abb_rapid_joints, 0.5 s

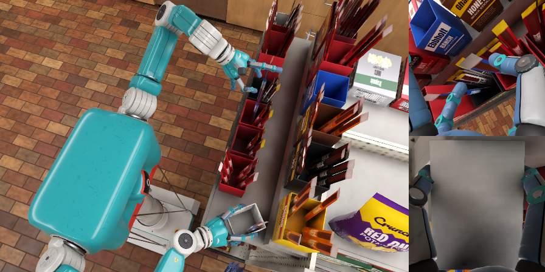R joints 118 50 -103 122 38 -40 52, 481 0 65, 67 55 -50, -17 77 61, 111, tips 0 -63 125, 62 0 125, 0 61 125, -62 0 125. L joints 135 107 -88 120 -83 81 -47, 402 395 263, 76 1 -65, 1 -100 0, 43, tips 0 28 123, 96 0 108, 0 -28 123, -93 0 111. Torso joints 668. Camera 413 -115 974, -13 37 -92, 95 32 -1
T_ROB_R: MoveAbsJ [117.5,49.7,-102.9,122.4,38.2,-40.1,51.9], vmax, fine, tool0;
T_ROB_R: g_MoveTo 111.1;
T_ROB_R: Set_thumb [0.0,-63.3,125.3];
T_ROB_R: Set_index [62.3,0.0,124.8];
T_ROB_R: Set_middle [0.0,61.2,125.1];
T_ROB_R: Set_ring [-62.4,0.0,124.9];
T_ROB_L: MoveAbsJ [134.6,106.6,-88.0,119.6,-83.2,81.1,-47.0], vmax, fine, tool0;
T_ROB_L: g_MoveTo 42.8;
T_ROB_L: Set_thumb [0.0,28.1,123.3];
T_ROB_L: Set_index [95.9,0.0,108.5];
T_ROB_L: Set_middle [0.0,-28.1,123.0];
T_ROB_L: Set_ring [-93.2,0.0,111.2];
Set_torso [668.0];

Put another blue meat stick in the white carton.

T_ROB_R: g_MoveTo 96.0;
T_ROB_R: Set_thumb [1.0,-55.8,126.9];
T_ROB_R: Set_index [45.3,1.0,126.8];
T_ROB_R: Set_middle [4.0,43.2,127.1];
T_ROB_R: Set_ring [-46.4,1.0,126.9];
T_ROB_L: MoveAbsJ [131.6,105.6,-89.5,119.6,-85.6,77.1,-46.4], vmax, fine, tool0;
T_ROB_L: Set_thumb [0.0,27.7,123.4];
T_ROB_L: Set_index [96.2,0.0,108.1];
T_ROB_L: Set_middle [0.0,-28.2,123.0];
T_ROB_L: Set_ring [-96.5,0.0,108.0];
